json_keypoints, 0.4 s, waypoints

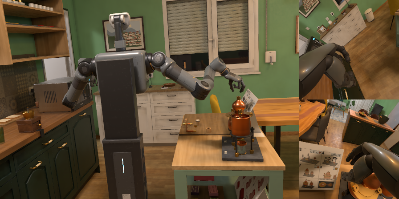R 317 -697 1116, 25 -11 -96, -40 -92 0, 36, tips 16 20 124, 26 73 125, 6 73 125, -13 40 66. L 520 352 1168, 0 0 -100, -100 9 0, 17, tips 17 -23 108, 26 -69 109, 6 -44 75, -13 -40 67. Base. Camera -1575 -389 1464, 97 15 -20, 13 -99 -8
{"right": {"points": [286.3, -684.1, 1231.3, 328.0, -671.4, 1116.0, 305.6, -722.8, 1115.9], "thumb": [16.5, 20.4, 123.8], "index": [25.9, 73.0, 124.8], "middle": [5.6, 72.9, 124.7], "ring": [-13.1, 40.5, 66.5]}, "left": {"points": [520.4, 351.3, 1287.9, 501.9, 353.2, 1167.9, 538.5, 350.0, 1167.9], "thumb": [17.3, -23.3, 108.1], "index": [26.0, -69.2, 108.7], "middle": [5.6, -44.0, 74.7], "ring": [-13.1, -40.4, 66.5]}, "base": [0.0, 0.0, 0.000]}

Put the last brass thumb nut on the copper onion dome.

{"right": {"points": [394.7, -622.3, 1143.9, 431.0, -607.9, 1026.9, 405.6, -658.8, 1026.6], "thumb": [16.6, 20.5, 123.8], "index": [25.6, 72.9, 124.8], "middle": [5.6, 73.6, 124.3], "ring": [-13.3, 40.4, 66.0]}, "left": {"points": [521.3, 351.3, 1287.5, 502.8, 353.2, 1167.5, 539.4, 350.0, 1167.4], "thumb": [17.4, -22.6, 108.1], "index": [26.0, -68.7, 108.6], "middle": [5.6, -44.0, 74.8], "ring": [-13.3, -40.2, 66.0]}}
